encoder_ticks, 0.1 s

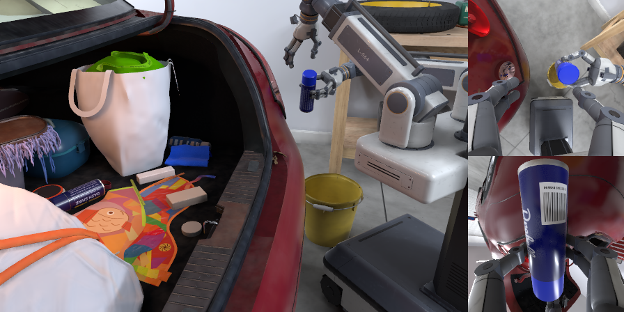R joints -6 85 62 76 -78 159, 551 114 760, 9 96 -26, -95 1 -32, 48, tips 0 -32 145, 12 33 146, -12 33 147. L joints 10 125 29 13 -106 85, 497 200 896, 34 -15 -93, -3 -99 15, 85, tips 0 52 145, 12 -50 147, -12 -50 147. Torso joints 357. Camera -618 1126 1193, 78 -45 -43, -51 -86 -2
1980,3014,62,2910,1165,3855,48,0,-32,145,12,33,146,-12,33,147,2167,3468,29,2193,843,3012,85,0,52,145,12,-50,147,-12,-50,147,357

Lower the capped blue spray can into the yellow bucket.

1993,2997,66,2816,1150,3838,33,0,-3,134,12,9,140,-12,9,140,2245,3490,23,2183,820,2956,85,0,53,145,12,-51,146,-12,-51,147,357
